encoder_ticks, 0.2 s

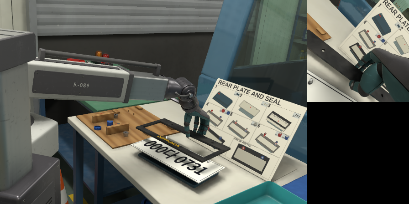R joints 45 80 119 11 -46 -18, 566 -460 899, -2 2 -100, 85 -53 -2, 33, tips 15 23 122, 21 70 123, 4 70 123, -13 70 119, -28 67 108. Torso joints 703. Base. Camera -648 -539 1444, 92 19 -34, 22 -97 8
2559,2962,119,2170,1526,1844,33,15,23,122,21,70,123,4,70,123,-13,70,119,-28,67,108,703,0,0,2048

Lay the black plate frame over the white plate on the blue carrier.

2583,2953,118,2187,1526,1803,18,16,57,108,20,50,118,4,60,119,-12,64,118,-28,67,108,703,0,0,2048
